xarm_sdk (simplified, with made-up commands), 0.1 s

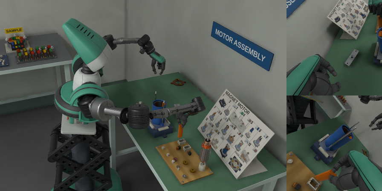R 533 -215 133, 9 5 -99, -42 91 0, 0, tips 15 38 124, 16 57 125, 7 44 64, -10 41 57, -21 41 51. L 479 182 242, 0 -1 -100, -91 42 0, 8, tips 15 -31 124, 15 -63 126, 7 -44 74, -10 -40 66, -22 -39 59. Base. Camera 75 -1472 1161, 16 83 -54, 99 -17 3
right.set_servo_cartesian([533.4, -215.4, 132.9, 179.9, 5.9, -155.4])
right.set_gripper_position(0)
right.move_thumb(14.8, 38.3, 123.9)
right.move_index(15.8, 57.1, 125.2)
right.move_middle(6.7, 44.2, 63.9)
right.move_ring(-10.1, 40.9, 56.8)
right.move_little(-21.4, 41.0, 51.2)
left.set_servo_cartesian([478.9, 181.8, 242.2, -179.9, -0.4, -114.6])
left.set_gripper_position(67)
left.move_thumb(15.4, -31.0, 124.1)
left.move_index(15.3, -63.3, 125.5)
left.move_middle(6.7, -43.9, 74.3)
left.move_ring(-9.7, -40.4, 66.2)
left.move_little(-21.6, -39.2, 59.3)
base.move(0.0, 0.0, 0.0)

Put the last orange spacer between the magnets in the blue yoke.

right.set_servo_cartesian([532.5, -215.2, 164.3, 179.8, 6.0, -163.7])
right.move_thumb(16.8, 56.6, 117.0)
right.move_index(18.9, 39.2, 117.8)
right.move_middle(6.7, 45.2, 63.1)
right.move_ring(-10.2, 42.0, 56.2)
right.move_little(-21.4, 42.0, 50.3)
left.set_servo_cartesian([478.8, 181.8, 242.2, -179.9, -0.4, -114.6])
left.set_gripper_position(65)
left.move_thumb(15.4, -31.3, 124.2)
left.move_index(14.8, -62.4, 125.0)
left.move_ring(-9.6, -40.3, 66.1)
left.move_little(-21.2, -38.9, 58.7)
base.move(0.1, 0.0, 0.0)
